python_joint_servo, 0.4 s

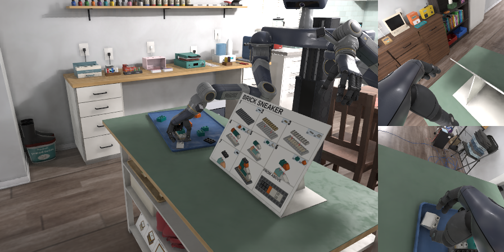R joints -41 64 65 60 -74 -64 33, 655 -156 46, 0 0 -100, 76 -65 0, 39, tips 15 19 124, 24 74 125, 6 74 125, -10 40 66, -22 39 59. L joints 76 87 -49 117 62 -108 86, 440 369 316, 34 -17 -93, -56 -83 -5, 96, tips 15 12 123, 21 -106 124, 4 -106 125, -13 -107 122, -28 -104 102. Torso joints 530. Base. Camera 1365 814 569, -58 -73 -36, -78 62 -1
right.servo_j([-0.713, 1.117, 1.132, 1.041, -1.297, -1.124, 0.580])
right.gripper.move(0.039)
right.move_thumb(0.015, 0.019, 0.124)
right.move_index(0.024, 0.074, 0.125)
right.move_middle(0.006, 0.074, 0.125)
right.move_ring(-0.010, 0.040, 0.066)
right.move_little(-0.022, 0.039, 0.059)
left.servo_j([1.319, 1.512, -0.855, 2.038, 1.076, -1.886, 1.508])
left.gripper.move(0.096)
left.move_thumb(0.015, 0.012, 0.123)
left.move_index(0.021, -0.106, 0.124)
left.move_middle(0.004, -0.106, 0.125)
left.move_ring(-0.013, -0.107, 0.122)
left.move_little(-0.028, -0.104, 0.102)
torso.move(0.530)
base.move(0.000, 0.000, 0.000)

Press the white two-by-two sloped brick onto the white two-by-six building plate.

right.servo_j([-0.708, 1.084, 1.134, 1.014, -1.286, -1.094, 0.613])
right.move_thumb(0.014, 0.019, 0.124)
right.move_index(0.024, 0.073, 0.125)
left.servo_j([1.318, 1.511, -0.856, 2.038, 1.075, -1.885, 1.508])
